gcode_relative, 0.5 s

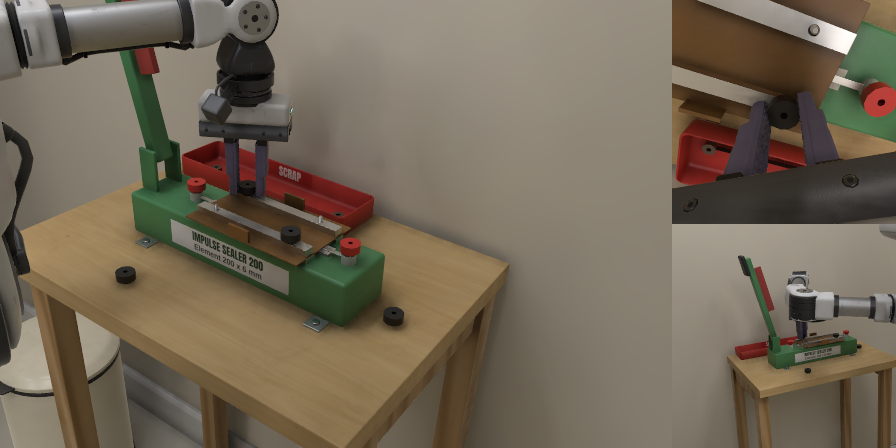R 747 105 93, 0 0 -100, -38 92 0, 23. Base. Camera 76 -327 487, 79 36 -49, 43 -90 5

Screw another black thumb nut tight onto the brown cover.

G91 G1 X0.0 Y0.0 Z0.0 A0.0 B0.0 C-12.5 S0.0
